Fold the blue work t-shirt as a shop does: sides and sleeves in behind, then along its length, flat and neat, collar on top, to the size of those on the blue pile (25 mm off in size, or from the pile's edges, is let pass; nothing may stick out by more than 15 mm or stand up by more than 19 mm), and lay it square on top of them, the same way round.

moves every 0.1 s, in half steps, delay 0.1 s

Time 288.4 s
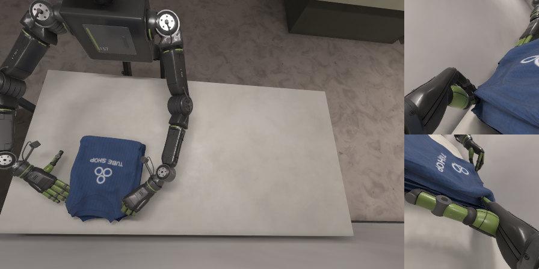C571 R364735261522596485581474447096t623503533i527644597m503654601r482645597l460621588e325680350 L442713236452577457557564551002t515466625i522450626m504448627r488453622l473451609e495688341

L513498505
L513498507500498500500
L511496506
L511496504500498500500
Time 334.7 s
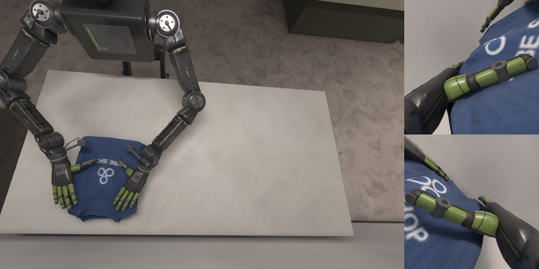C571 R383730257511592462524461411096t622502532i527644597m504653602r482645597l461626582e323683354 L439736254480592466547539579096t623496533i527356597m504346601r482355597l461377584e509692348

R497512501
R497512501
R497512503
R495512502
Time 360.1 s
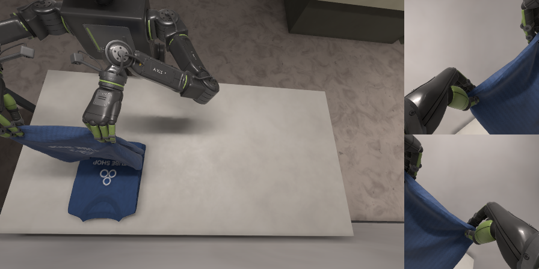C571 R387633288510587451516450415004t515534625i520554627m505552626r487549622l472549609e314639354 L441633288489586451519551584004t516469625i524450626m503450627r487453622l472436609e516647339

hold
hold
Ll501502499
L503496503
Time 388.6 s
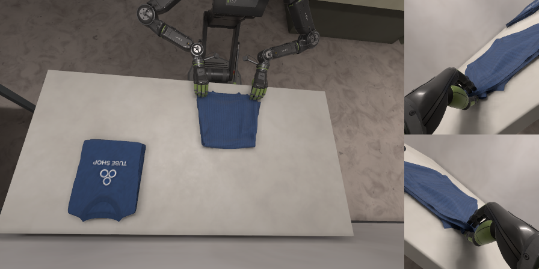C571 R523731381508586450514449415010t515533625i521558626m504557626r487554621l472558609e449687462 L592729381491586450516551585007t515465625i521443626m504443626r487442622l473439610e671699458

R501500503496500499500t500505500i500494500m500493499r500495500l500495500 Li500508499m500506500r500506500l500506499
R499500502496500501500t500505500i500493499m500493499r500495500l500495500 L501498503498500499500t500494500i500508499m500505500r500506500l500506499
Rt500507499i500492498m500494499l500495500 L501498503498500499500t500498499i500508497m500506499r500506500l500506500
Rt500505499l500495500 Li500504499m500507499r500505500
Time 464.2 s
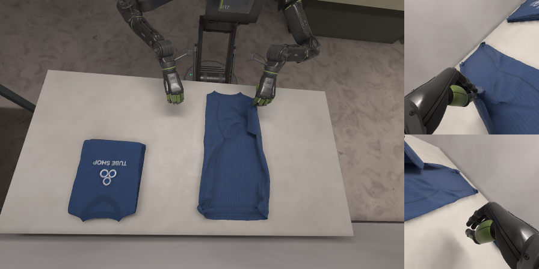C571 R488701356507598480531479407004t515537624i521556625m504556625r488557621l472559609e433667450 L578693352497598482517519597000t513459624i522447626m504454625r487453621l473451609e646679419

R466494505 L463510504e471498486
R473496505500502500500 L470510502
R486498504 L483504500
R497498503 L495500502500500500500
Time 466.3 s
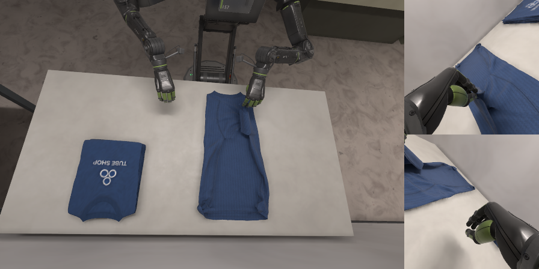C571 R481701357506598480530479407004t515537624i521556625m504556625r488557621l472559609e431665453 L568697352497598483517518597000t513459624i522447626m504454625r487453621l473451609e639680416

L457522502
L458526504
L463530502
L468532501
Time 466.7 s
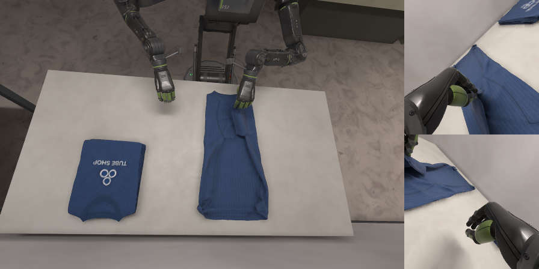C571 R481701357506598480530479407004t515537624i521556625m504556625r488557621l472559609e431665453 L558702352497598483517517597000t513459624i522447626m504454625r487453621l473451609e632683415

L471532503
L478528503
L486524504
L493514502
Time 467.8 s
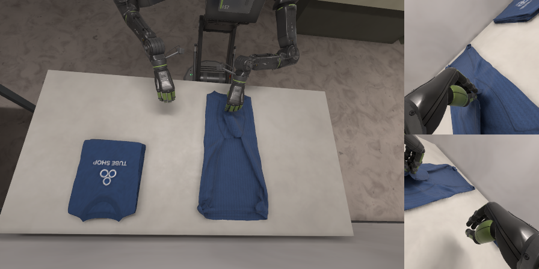C571 R481701357506598480530479407004t515537624i521556625m504556625r488557621l472559609e431665453 L552711352497598483517518597000t513459624i522447626m504454625r487453621l473451609e627686415

L498494516500504500500
L495494520500504500500
L493494521500506500500
L491496520500506500500e501496498
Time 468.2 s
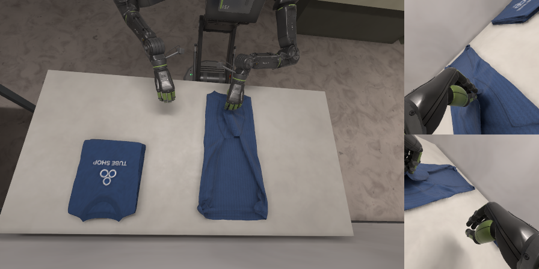C571 R481701357506598480530479407004t515537624i521556625m504556625r488557621l472559609e431665453 L551710355497598483520518596000t513459624i522447626m504454625r487453621l473451609e628687416

L490498516500506500500
L487502512500506500500
L488510511502506501500
L489520507
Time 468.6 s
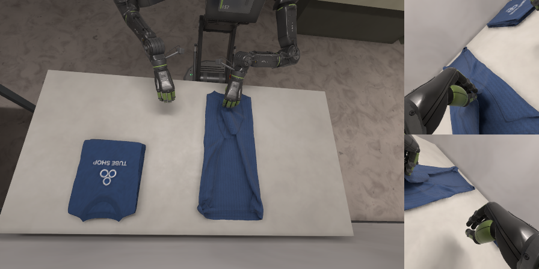C571 R481701357506598480530479407004t515537624i521556625m504556625r488557621l472559609e431665453 L548711358496598483524517595000t513459624i522447626m504454625r487453621l473451609e627687416

L490528503500504500500
L491530501
L494528500499502502500
L496516501
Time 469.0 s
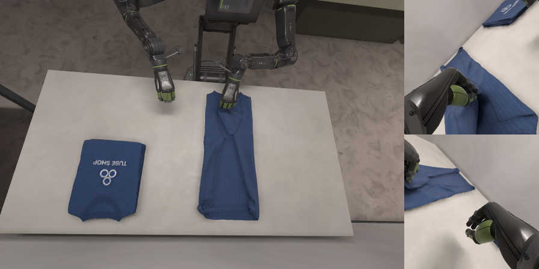C571 R481701357506598480530479407004t515537624i521556625m504556625r488557621l472559609e431665453 L545717358496599484527517595000t513459624i522447626m504454625r487453621l473451609e626690417

L499504502
hold
hold
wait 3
L501508503
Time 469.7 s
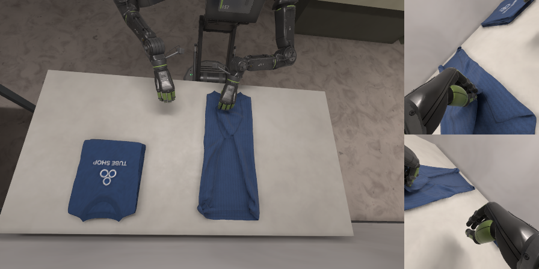C571 R481701357506598480530479407004t515537624i521556625m504556625r488557621l472559609e431665453 L545719358495599484527517595000t513459624i522447626m504454625r487453621l473451609e626690417

L499518502
L497526501
L497528501
L497526501
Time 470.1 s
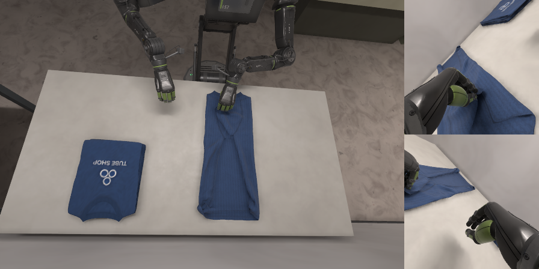C571 R481701357506598480530479407004t515537624i521556625m504556625r488557621l472559609e431665453 L544724358495599484527517595000t513459624i522447626m504454625r487453621l473451609e625693419

L499522502
L501512503
L501502503
hold
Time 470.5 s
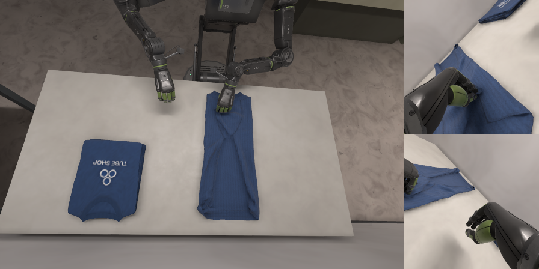C571 R481701357506598480530479407004t515537624i521556625m504556625r488557621l472559609e431665453 L544728358495598484527517595000t513459624i522447626m504454625r487453621l473451609e624694420

hold
Lt503483494i498514495m500503499r500499501l499499500
L502498501t503494497i499504498m500493501r500492501l499494501
Lt502510500i500490501m499483501r500487501l498484501
Lt502517501i499488499m499482501r500484500l500483500
Lt502519501i499484499m501486500r500484500l501484499
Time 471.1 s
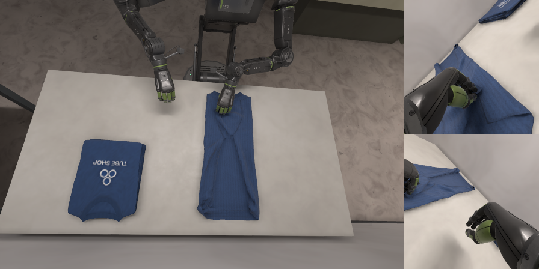C571 R481701357506598480530479407004t515537624i521556625m504556625r488557621l472559609e431665453 L544728358495599484527517595011t515466624i521440626m503440626r487440622l471437610e624694420

Lt500510500i500490499m501490500l502492499
Lm501495500r500495500l501496500
Li500499500
Ll500499500
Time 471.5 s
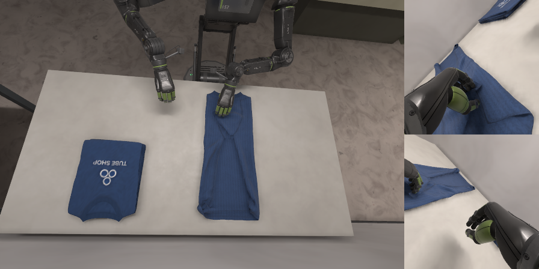C571 R481701357506598480530479407004t515537624i521556625m504556625r488557621l472559609e431665453 L544728358495598484527517595030t515475624i521430626m504431625r487430622l473428609e624694420

hold
Lt500499500
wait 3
L501496503
L501494503
R504498501 L502492501
L502488501498500499500e502490494
R508498501498500499500 L504480501
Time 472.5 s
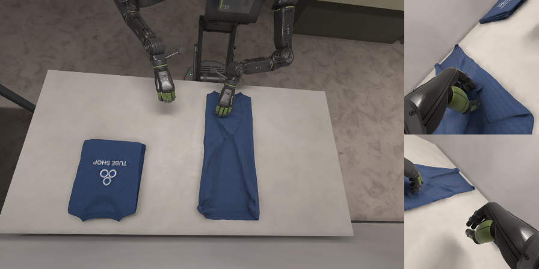C571 R481701357506598480530479407004t515537624i521556625m504556625r488557621l472559609e431665453 L544726357495598483527518595030t515475624i521430626m504431625r487430622l473428609e625693419

R516498502496500499500 L506466502496500501500
R523498500496500499500 L506456500495500502500
R530500500496502499500 L511452500495500502500
R539502499494502498500 L524454498496500501500
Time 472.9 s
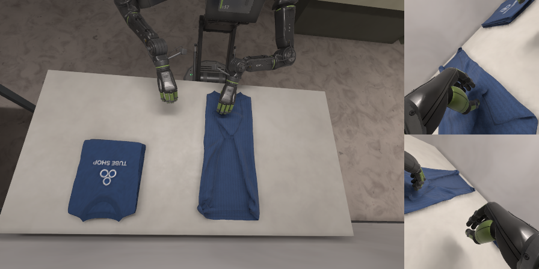C571 R486701356507597477529476407004t515537624i521556625m504556625r488557621l472559609e432667452 L545718357494598480527521594030t515475624i521430626m504431625r487430622l473428609e626691418

R554502498494504500500e515514476 L548456496496498501500
R566504498494506500500e523518466 L572460494493496502500
R577504498492506497500 L591462494493496502500
R575504499494506498500 L596468493493496502500e579482522
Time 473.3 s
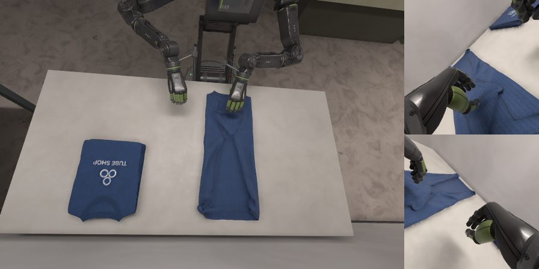C571 R499703355508596472525471408004t515537624i521556625m504556625r488557621l472559609e436671445 L559710355494597475525525594030t515475624i521430626m504431625r487430622l473428609e639688420

R566502498494506498500 L589476495495498502500
R558504499496506499500 L577482498495498502500
R551502499496504499500 L570486499493496502500
R545502499496502501500 L566490498494496500500
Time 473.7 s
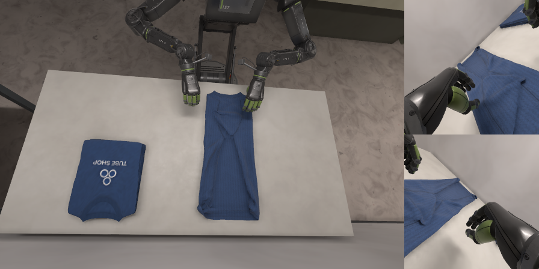C571 R512704354508595469521468408004t515537624i521556625m504556625r488557621l472559609e443677438 L577706354493595471522530593030t515475624i521430626m504431625r487430622l473428609e653685426

R540502499497502501500 L562492499496498501500
R536500500498502499500 L555494500496498501500
R530498500498502499500 L548496502496498501500
R521500501498502499500 L536496500
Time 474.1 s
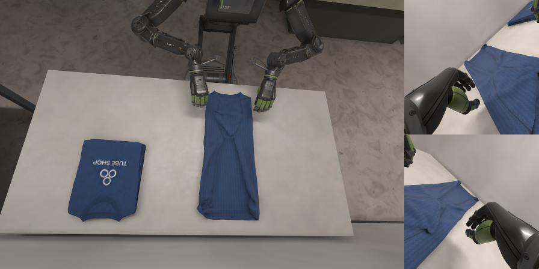C571 R520705353507594467520467408004t515537624i521556625m504556625r488557621l472558609e449681434 L589705354493594467520534592030t515475624i521430626m504431625r487430622l473428609e662684433

R512498502 L516496502
L504498501
hold
L499498502
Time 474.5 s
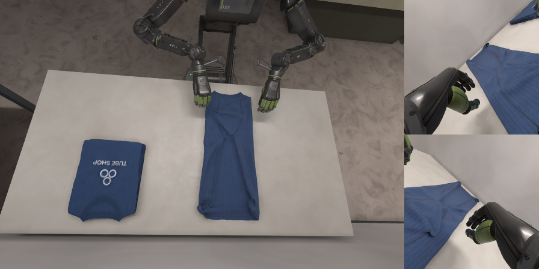C571 R521705353507594467519466408004t515537624i521556625m504556625r488557621l472559609e450681433 L591705353493594467520534592030t515475624i521430626m504431625r487430622l473428609e664683434

Le501494498
R499498502
R497498501
hold
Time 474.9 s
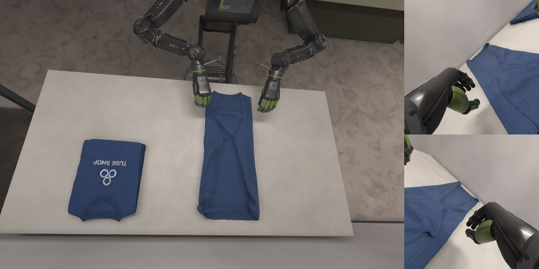C571 R521705353507594467519466408004t515537624i521556625m504556625r488557621l472558609e450681433 L592705353493594467520534592030t515475624i521430626m504431625r487430622l473428609e664683434

hold
hold
Lt506513500i500495500m500496500r501495500l501494500
Lt505518501i499492501m500492502r501492501l501493500
Lt504517501i500492501r501492501l501493499
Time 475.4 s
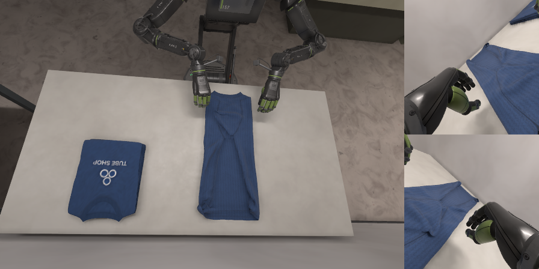C571 R521705353507594467519466408004t515537624i521556625m504556625r488557621l472559609e450681433 L592705353493594467520534592044t519486625i521426626m504427626r488426622l473423609e664683434

Lt504517499i501492500m500492501r500492501l501493499
Lt504517498i502492500m500492501r499492501l499493499
Lt504515498i501492500m500492501r499492500l498494499
Lt505511498i501492500m500492501r499492500l498494499
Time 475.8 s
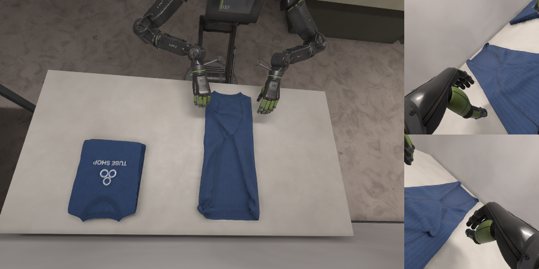C571 R521705353507594467519466408004t515537624i521556625m504556625r488557621l472559609e450681433 L592705353493594467520534592076t524507624i522415626m504417628r487415624l473415608e664683434

Lt505510497i500492499m500492500r499492500l498494499
Lt505511496i500492499m500492500r499492499l499494498
Lt505510496i500492499m500492500r499492499l499494498
Lt504509496i501492499m500492500r500492499l499494498
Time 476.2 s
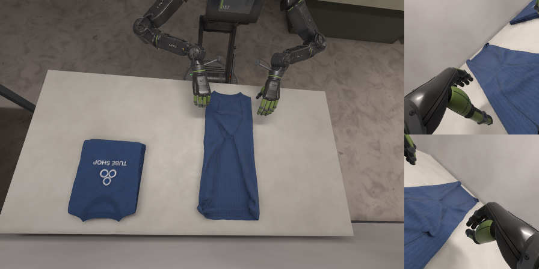C571 R521705353507594467519466408004t515537624i521556625m504556625r488557621l472559609e450681433 L591705353493594467520534592096t530520620i522405625m504406628r486405623l471407606e664683434

Lt504509495i501492498m500492499r500492499l498494498
Lt505508495i501492498m500492499r500492498l498494498
Lt506506496i501492498m500492499r499492498l498494497
L499498502t505503497i501492497m500492498r499492498l499494497
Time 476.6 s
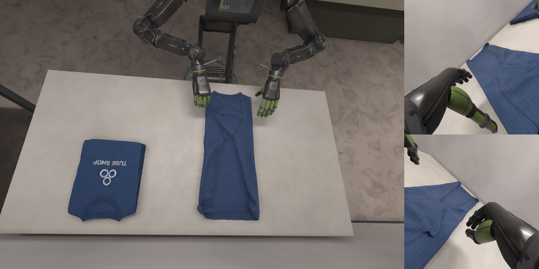C571 R521705353507594467519466408004t515537624i521556625m504556625r488557621l472558609e450681433 L591705353493594467520534592096t537528615i523395623m504396627r486395621l469399603e664683434

Lt506503497i500493497m500492498r499492498l499494497
Lt505504496i500493497m500492498r499492497l499494497
L499498502i500493497m500492498r499493497l498494497
Lt505501498i501493497m501492498r500493497l498495497
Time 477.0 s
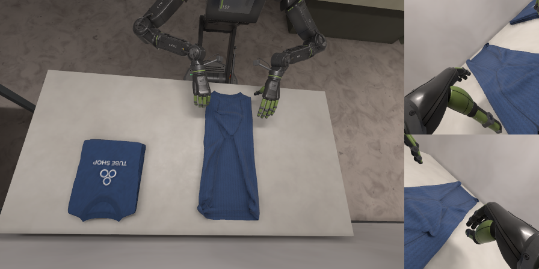C571 R521705353507594467519466408004t515537624i521556625m504556625r488557621l472559609e450681433 L591705353493594467520534592096t543531612i524385619m504386625r485384618l467391599e664683434

Lt502500499i501493496m501492497r500493496
Rt506490501i499503500m500504500r501504500l500506501 Lt503500499i501493496m500492497r500493496l500498498
Rt506485502l499507501 Lt504500499i501493496m500492497r499493496l500498498
Rt504481503i499508502m501507503r501507502l500507501 Lt502500500i500493496m500492497r499493496
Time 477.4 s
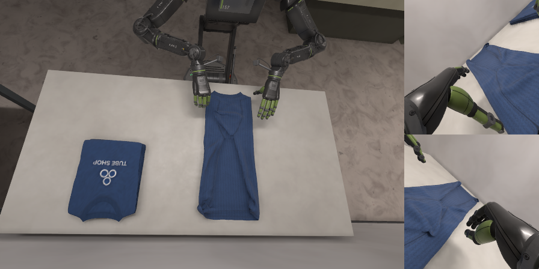C571 R521705353507594467519466408015t519529625i520558625m504559625r488560621l472563610e450681433 L591705353493594467520534592096t548531610i525376614m505375621r484375613l466389598e664683434

Rt504481502i500508502m501507503r501507502l500507501 Lt503500499i500494496m500492496r499493496l499498498
Rt504481500i501508502m501508503r500507502l500507500 Lt506500498m500493496r499493495
Rt504481498i501508501m500508502r499508502l500507500 Li500497498m500493496r499493495
Rt504481497i501508501m500508502r499508501l501507500 Lt505500498i501497498m500493496r500494495l499498498
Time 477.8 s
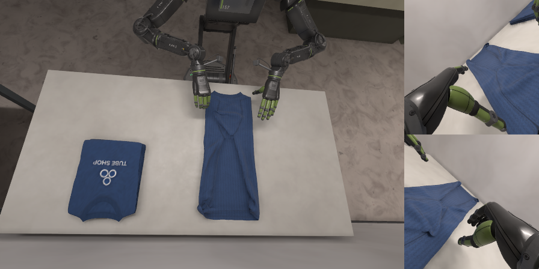C571 R521705353507594467519466408048t524505626i521568628m505569629r489569624l472572610e450681433 L591705353493594467520534592096t554529610i525370610m505366617r483366607l466390599e664683434

Rt504481496i501508501m500508502r499508501l501507500 Lt507501496i501498497m500493495r500494495
Rt504482495i500508500m500508501r499508501l501507499 Li500497498m500493495r500494495
Rt505484494i500508500m500508501r499508501l501507499 Lm500493495l500498498
Rt506487494i500508500m500508501r500508500l500507499 Lt503500499m500494495r499497497
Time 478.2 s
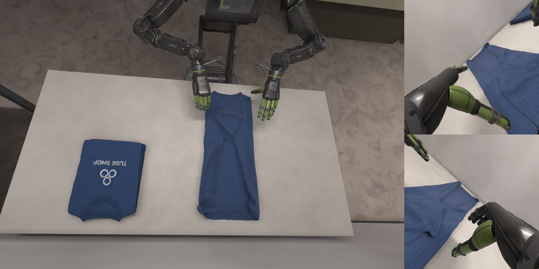C571 R521705353507594467519466408082t529482621i521579628m505579631r487580626l473581610e450681433 L591705353493594467520534592096t561530606i525367608m505356610r483359601l466391599e664683434

Rt505489495i501508500m500508501r500508500l499507499 Lt503499499i500498498m500495495r499497497
Rt504491494i501508499m500508500r500508500l499506499 Lt505500498i501498498m500496496r500497497l499498498
R499500502t506493495i501507499m500508500r499508500l499506498 L499500502t505501496i501498498r500498498
R501502503i500507499m500508500r499508499l499506498 L499502502498498499500i500498497
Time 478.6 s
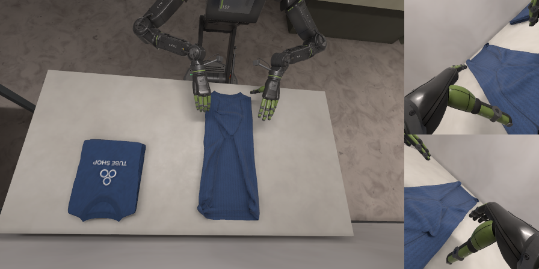C571 R521705353507594467519466408096t536471615i522589628m505589631r487590626l472589608e450681433 L591705353493594467520534592096t567525606i526364606m505351605r482355598l467392600e664683434

R503504503i500508499m500508500r499508499l499506498 L497504501t504503495i500498497m500499499l499498498
R504506501498502499500t506499498i500507498m500508499r500508499l498506498 L497504503t502501498i500496496
R504508501t507499498m500508499r500508498l498506498 L497506503499498502500t502500499i501494494
R505508504t507500498i501504499m500508499r500508498l498505498 L497506503t502500499i501495494m500499500l500498498
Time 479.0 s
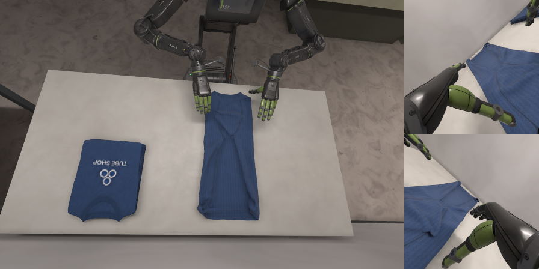C571 R522706353507594466518465408096t544470612i522597626m505600631r486600624l470598606e450683433 L591706353493594466519535592096t570528602i526360601m505350604r482355598l467393600e663684434

R505508504500502500500t507499498i501508498m500508499r499508498l499504498e503500497 L497508503498498499500t502500499
R505510504t505498497i501508498m500508498r499508498 L499508504498498499500t503500498m500499499
R504508501497502501500t504498497m500508498r499508497l500503498 L499508504t504499498m500498498l499498499
R506510502497504501500t505497496i500504498m500508498r499508497l499503498 L497508501498498499500t505499497i500500501
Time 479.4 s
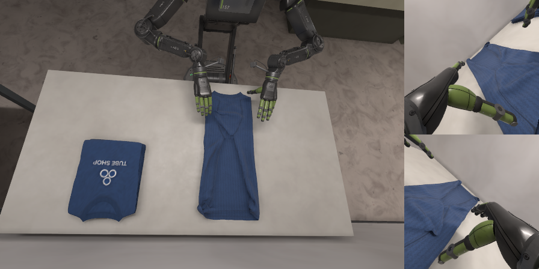C571 R523709353506594465517465408096t551470610i523606624m505610629r485611621l469602604e451683433 L590708354493594465518535592096t573528600i527357597m505348603r482355598l468393601e663686434

R505510504i500503498m500508497r499508497l499504498 L497510503498496499500t505499497
R505512504498502499500t502500499i500504498m500508497r499507497l499505497 L497512503t505499497i500499500l499498498
R506512502498502499500t503500499i501507497m500508497r500507496 L495510502500498500500t505499497
R508512503t503500499i501507497m500508497r500507496 L495510502t506499496i500499499l500498498
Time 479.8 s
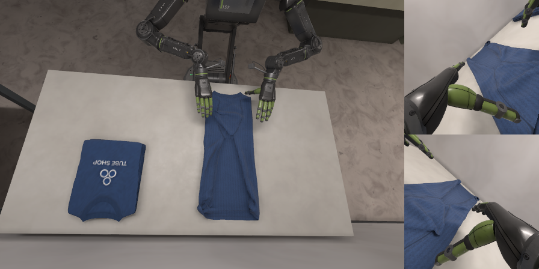C571 R524712354506593464515464408096t555470608i524611621m505621625r484620617l467607600e453686433 L589711354494593465516536592096t580525597i527356596m505347602r482355598l467392600e661688434

R505510504498502499500t503500499i501507497m500508496r500507496l499503498 L497510503497498501500t506500494i500498497l500498498
R505512504498504499500t506500497i500507497m500508496r499507496l499503498 L499510504497496501500t506502493
R507512505t507500497i500505497m500508496r499507495l499503498 L497510503t505502493i500498497
R508510503500502500500t507500497i500503498m500507496r499507495l499502498 L497510503498498499500i500498497l499498499
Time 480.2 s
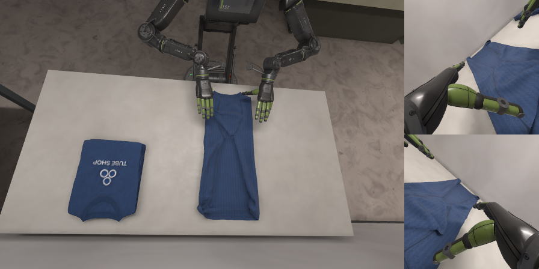C571 R525715354505593463513463408096t562472606i524621617m505631621r484630612l466610598e454688434 L589714354494593463514537592096t588522591i527356596m505347602r482355598l468393601e660690435

R506510502498502499500t506499496i500503498m500507495r499507495l499502498 L497510503498498499500t504501495
R506510502498502499500t506496494i500503498m500507495r500506495l499502498 L497510503t502500498
R505510504t506496493m500507495r500505495l499504497 L497510503500498500500t503500497l499498498
R505510504498502499500t507499494i500503498m500507494r500504496l499504496 L497510503498496499500t505499495l499498498
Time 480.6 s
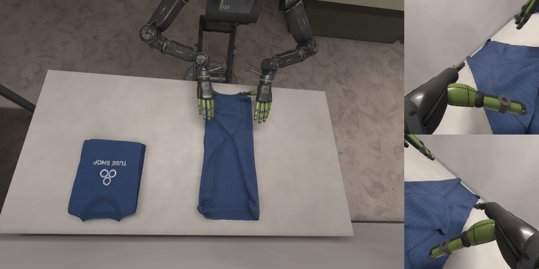C571 R526717354505593462512462408096t571474603i524619618m505640614r483638605l465614595e455690434 L588716354495593463512538592096t592522587i527356597m505347602r482355598l466391599e659691435

R506510502i500503498m500507494r499505495l499503497 L497508503t505499494i500498497
R504508501500502500500t502499498m500506494r499505495l499503497 L497506503t505501493l499497497
R503508503500502500500t502500499m500506494r499504496l498504496 L497506501499498502500t504501493l499496497
R503508503m500506494r500502497l499504496 L497506501l499495496
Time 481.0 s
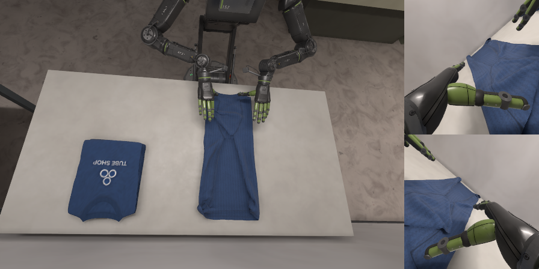C571 R527720354505592462511462408096t576473599i524618618m505648607r482644599l464618591e457692434 L587718354495592462511538592096t599517582i526356597m505347602r482355598l465387596e658693436

R504506501497502501500t504501497r500502498l499503496 L497506503t503502494i501498497l499495496
R504504501t506501495m500503497l499503496 L497504503498498499500
R503502503t505501496r500500499l499503496 L499502502t502500497l499498498
Rt502500499r500501498l499502498 Lt504499494i500498497l499498498
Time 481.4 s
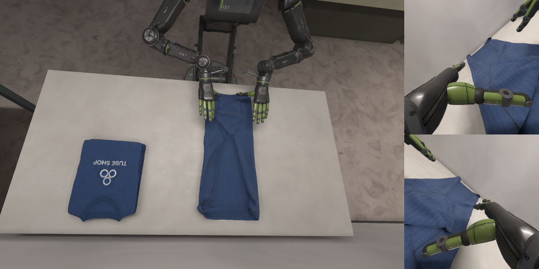C571 R528721354504592461510461409096t582474594i524618618m505653602r482646597l462622586e458693434 L587720354496592461509539592096t603517577i527357598m505347602r482355598l464383592e657694436

Rt502500499r500502497 Lt504499493
Rt502500498r500502497 Lt504498493l499498498
Rt505499495r500502497 Lt503499494i500498497l500498498
Rt504500495 Lt502499498l500498498
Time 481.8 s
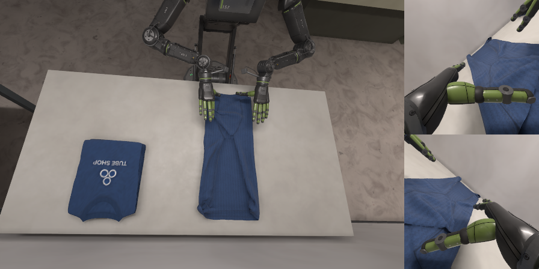C571 R528722354504592461510461409096t585477594i524618618m505654602r483644599l462623585e458693434 L587720354496592461509539592096t608515568i527358599m505347602r482355598l463380589e657694436

Rt503499496r500502497 L499498502t501499498l500498498
Rt503498495 Lt501500497i500498497l499498498
Rt502499498 Lt502501495
Rt502500498r500502497 Lt501500498l499498498
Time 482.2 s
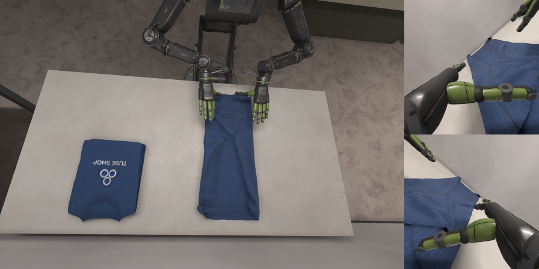C571 R528721354504592461510461409096t590479590i524618618m505654602r483643600l462623585e458693434 L587720354496592461509539592096t611512565i526358600m505347602r482355598l462378587e657694436

Rt503499497 Lt501500498i500498497
Rt504499494 Lt502499495l499498498
Rt504499495r499502497 Lt502499496l499498498
Rt503498494 Lt502498496i501498497l499498498
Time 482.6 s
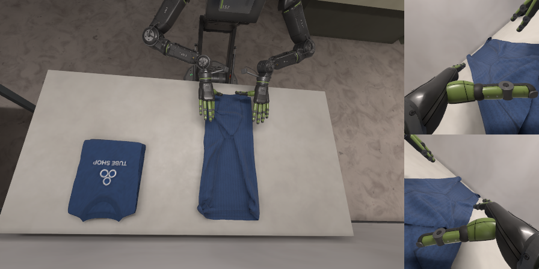C571 R528721354504592461510461409096t595481586i524618618m505654602r483642601l462623585e458693434 L587720354496592461509539592096t612512561i526359600m505347602r482355598l461376585e657694436

Rt503498495 Lt502499497
Rt503498494r500503497 Lt502498497l500499498
Rt502499496 Lt502499496i500498497l500498498
Rt503499495 Lt502500493
